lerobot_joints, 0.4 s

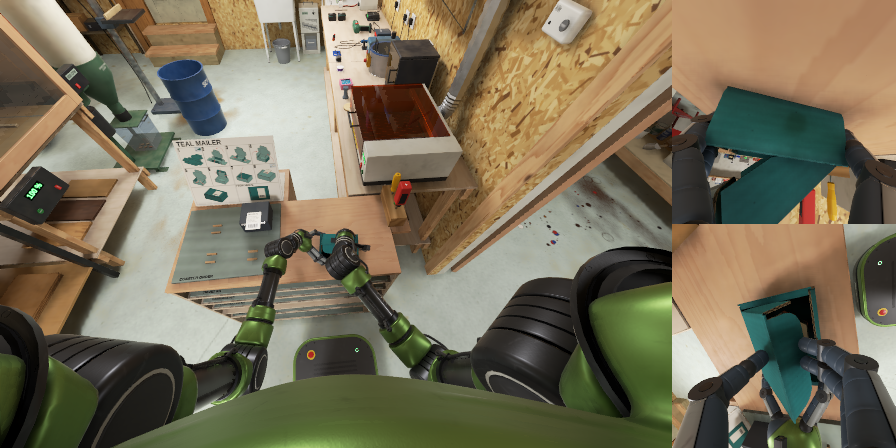R joints -35 -11 115 -45 -62 -125, 472 -68 993, 33 -3 -94, -92 23 -33, 33, tips 0 -25 146, 12 24 146, -12 25 146. L joints -10 -2 87 35 -40 -164, 513 4 910, 1 -71 -71, 99 8 -6, 120, tips 0 67 146, 12 -68 146, -12 -70 146. Torso joints 770. Base. Camera 100 -6 1761, 52 -5 -85, -9 -100 0
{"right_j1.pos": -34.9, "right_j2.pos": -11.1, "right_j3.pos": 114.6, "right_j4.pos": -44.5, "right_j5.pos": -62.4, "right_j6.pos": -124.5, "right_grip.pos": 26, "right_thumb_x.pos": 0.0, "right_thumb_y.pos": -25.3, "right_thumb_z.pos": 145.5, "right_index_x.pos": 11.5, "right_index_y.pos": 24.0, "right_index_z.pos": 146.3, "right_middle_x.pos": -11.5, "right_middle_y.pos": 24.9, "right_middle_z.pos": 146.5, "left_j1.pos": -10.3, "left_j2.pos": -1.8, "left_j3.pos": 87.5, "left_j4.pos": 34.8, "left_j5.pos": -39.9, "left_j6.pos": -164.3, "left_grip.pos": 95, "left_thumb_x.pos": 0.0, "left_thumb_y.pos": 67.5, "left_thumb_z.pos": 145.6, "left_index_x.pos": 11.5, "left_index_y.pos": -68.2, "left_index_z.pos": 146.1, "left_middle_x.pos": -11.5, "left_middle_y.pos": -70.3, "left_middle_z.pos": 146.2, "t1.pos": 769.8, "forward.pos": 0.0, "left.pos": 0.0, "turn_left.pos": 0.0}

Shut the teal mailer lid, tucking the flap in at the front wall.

{"right_j1.pos": -39.6, "right_j2.pos": -15.4, "right_j3.pos": 109.1, "right_j4.pos": -60.8, "right_j5.pos": -55.1, "right_j6.pos": -106.8, "right_grip.pos": 25, "right_thumb_x.pos": 0.0, "right_thumb_y.pos": -24.7, "right_thumb_z.pos": 145.8, "right_index_x.pos": 11.5, "right_index_y.pos": 24.2, "right_index_z.pos": 146.7, "right_middle_x.pos": -11.5, "right_middle_y.pos": 24.1, "right_middle_z.pos": 146.3, "left_j1.pos": -10.2, "left_j2.pos": -1.7, "left_j3.pos": 87.2, "left_j4.pos": 35.1, "left_j5.pos": -39.8, "left_j6.pos": -164.5, "left_grip.pos": 83, "left_thumb_x.pos": 0.0, "left_thumb_y.pos": 43.5, "left_thumb_z.pos": 150.5, "left_index_x.pos": 11.5, "left_index_y.pos": -51.4, "left_index_z.pos": 150.4, "left_middle_x.pos": -11.5, "left_middle_y.pos": -48.8, "left_middle_z.pos": 150.9, "t1.pos": 769.7, "forward.pos": 0.0, "left.pos": 0.0, "turn_left.pos": 0.0}
